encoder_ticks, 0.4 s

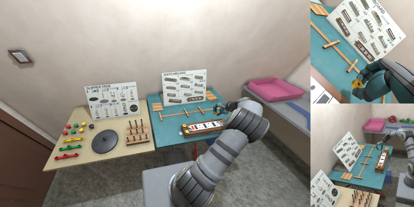R joints 60 38 6 80 38 46 -78, 433 -385 119, 0 0 -100, 100 -1 0, 17, tips 12 25 104, 20 55 105, 5 53 105. Torso joints 518. Base. Head -10 44. Camera 20 144 695, 71 -12 -69, -17 -98 0
2731,2486,2115,2955,2476,2573,1156,17,12,25,104,20,55,105,5,53,105,518,0,0,2048,1935,2548

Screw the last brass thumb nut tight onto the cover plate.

2790,2642,2100,2755,2466,2651,1118,2,13,37,101,19,49,103,5,48,103,518,0,0,2048,1935,2548
